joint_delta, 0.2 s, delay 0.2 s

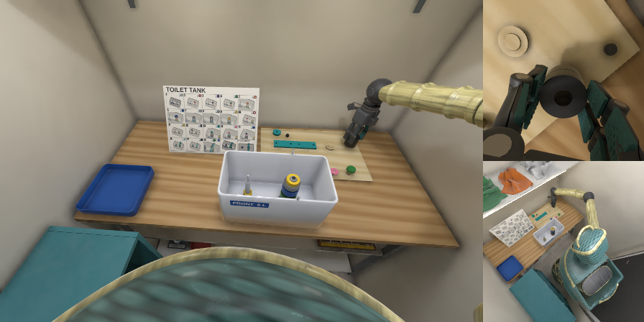R joints 102 33 54 68 111 68 -12, 935 -307 78, 0 0 -100, 64 -77 0, 51. Torso joints 677. Base. Camera 127 19 703, 63 17 -75, 26 -97 0

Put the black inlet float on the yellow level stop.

R567516504573505538547490 B500500500
